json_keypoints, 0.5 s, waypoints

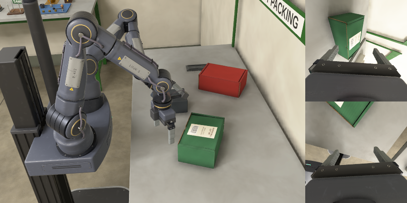R 405 -171 191, -1 0 -100, 40 -91 0, 110. L 478 40 170, 67 -56 -48, 46 -20 87, 110. Base. Camera 376 -1132 986, 0 83 -56, 100 -3 -6
{"right": {"points": [406.1, -171.0, 310.9, 379.1, -111.5, 191.1, 431.6, -230.4, 190.7]}, "left": {"points": [397.2, 107.2, 227.8, 507.4, 26.7, 226.1, 447.7, 52.3, 113.5]}, "base": [0.0, 0.0, 0.000]}

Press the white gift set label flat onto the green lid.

{"done": true}
